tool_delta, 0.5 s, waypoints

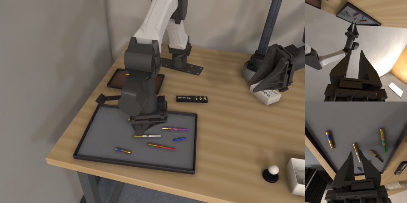R -45 564 539, 14 99 0, 5 -1 100, 22. L 287 447 598, -93 26 -24, 28 10 -95, 26. Camera 1398, 0 64 77, 100 0 0

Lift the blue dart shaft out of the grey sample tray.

R488522482503503579500 L499498501481497416500
